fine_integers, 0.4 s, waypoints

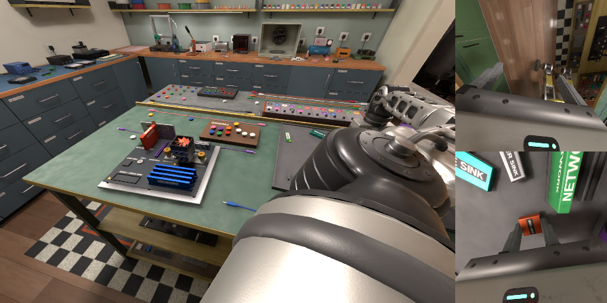R -28 -746 38, 0 0 -100, -88 -48 0, 39. L 380 384 317, 0 0 -100, 0 -100 0, 110. Base. Head -55 40. Camera 89 -70 438, 44 -63 -64, -82 -57 0
-2801,-74606,3762,27007,-16009,32,3866,38043,38386,31732,31411,23,3,11000,0,0,0,-9585,6968

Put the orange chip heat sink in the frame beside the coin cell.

-1294,-73281,7196,26996,-16032,5,2875,38042,38412,31726,31408,23,5,11000,-1,-2,-2,-9581,6968
